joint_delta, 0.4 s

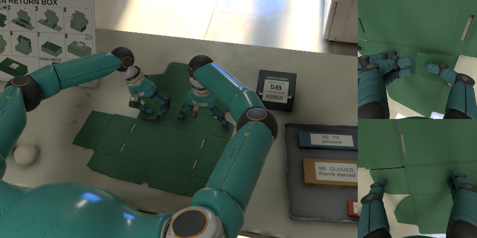R joints 105 39 -79 60 88 -80 -41, 636 -116 16, 1 0 -100, 8 100 0, 126, tips 0 -74 145, 12 75 146, -12 74 146. L joints 104 38 -79 58 106 -65 -58, 641 33 22, 1 -38 -93, 9 92 -37, 23, tips 0 24 128, 12 -17 129, -12 -17 129. Torso joints 380. Base. Camera -245 -333 1061, 63 21 -75, 25 -97 -6

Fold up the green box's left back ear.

R488499500494501512491500t500500501i500501500m500500500 L551532495526481431530522t500510503i500486502m500486502 B500500500
